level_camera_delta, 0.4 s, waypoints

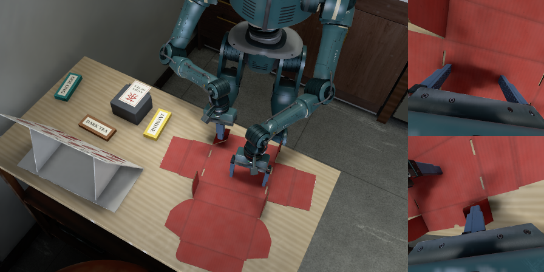R 76 1259 883, 6 97 -25, -92 15 36, 0. L 170 1298 727, -6 98 -18, -95 0 31, 108. Base. Camera 1314, 1 82 57, 100 -1 0

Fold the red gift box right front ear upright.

R516535494500500500500 L500508501501500501500 B500500500
